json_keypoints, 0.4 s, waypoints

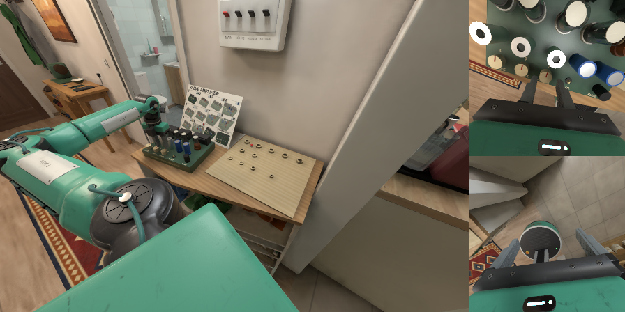R 551 -186 250, 0 0 -100, 0 -100 0, 110. L 212 785 108, 0 0 -100, 58 -82 0, 37. Base. Head 52 40. Camera 105 69 564, 47 60 -64, 79 -62 0
{"right": {"points": [551.0, -185.8, 370.2, 550.8, -121.0, 250.1, 550.8, -251.0, 250.4]}, "left": {"points": [211.3, 784.5, 227.8, 228.0, 761.7, 107.8, 195.3, 807.9, 107.8]}, "base": [0.0, 0.0, 0.000], "head": [0.906, 0.697]}

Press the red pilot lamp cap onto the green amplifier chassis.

{"right": {"points": [551.1, -185.9, 370.0, 550.8, -121.2, 249.9, 550.8, -251.2, 250.2]}, "left": {"points": [284.9, 752.7, 295.5, 304.8, 732.5, 175.5, 265.7, 773.4, 175.5]}, "base": [0.0, -0.1, 0.000]}
